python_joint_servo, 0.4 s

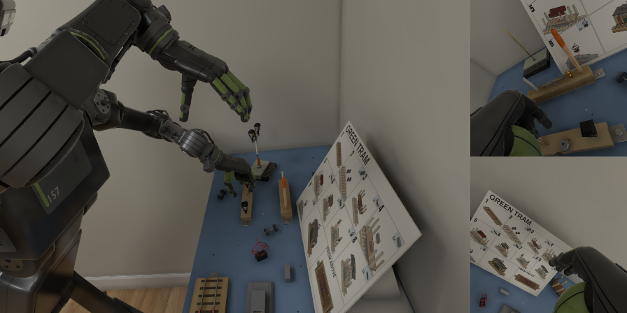R joints 117 10 -77 97 -99 102 -94, 423 49 422, 0 0 -100, 100 0 0, 96, tips 15 -12 123, 21 106 124, 4 106 125, -13 107 122, -28 104 102. L joints 9 57 -31 131 16 -85 72, 396 300 59, 4 2 -100, -92 -39 -4, 22, tips 15 -21 124, 15 -72 125, 6 -44 74, -10 -40 66, -21 -39 59. Torso joints 461. Base. Camera 571 -480 635, -20 85 -49, 98 14 -14
right.servo_j([2.042, 0.166, -1.345, 1.698, -1.720, 1.786, -1.645])
right.gripper.move(0.096)
right.move_thumb(0.015, -0.012, 0.123)
right.move_index(0.021, 0.106, 0.124)
right.move_middle(0.004, 0.106, 0.125)
right.move_ring(-0.013, 0.107, 0.122)
right.move_little(-0.028, 0.104, 0.102)
left.servo_j([0.158, 1.003, -0.532, 2.285, 0.279, -1.489, 1.260])
left.gripper.move(0.022)
left.move_thumb(0.015, -0.021, 0.124)
left.move_index(0.015, -0.072, 0.125)
left.move_middle(0.006, -0.044, 0.074)
left.move_ring(-0.010, -0.040, 0.066)
left.move_little(-0.021, -0.039, 0.059)
torso.move(0.461)
base.move(0.000, 0.000, 0.000)

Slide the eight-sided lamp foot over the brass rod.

right.servo_j([2.042, 0.166, -1.344, 1.699, -1.720, 1.786, -1.644])
left.servo_j([0.158, 1.005, -0.531, 2.279, 0.283, -1.485, 1.257])
left.move_index(0.015, -0.073, 0.125)
left.move_little(-0.021, -0.039, 0.060)
